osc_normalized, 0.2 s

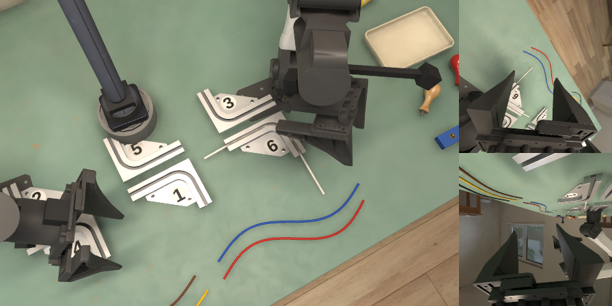R 221 -81 96, 37 79 -49, -93 32 -20, 75. L 234 299 149, 46 1 -89, 64 -70 32, 75. Camera 366 43 763, -29 12 -95, 40 92 0

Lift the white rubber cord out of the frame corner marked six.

[0.000, 0.000, 0.000, 0.000, 0.000, 0.000, -1.00, 0.061, -0.010, -0.014, -0.086, -0.030, 0.232, -0.79]
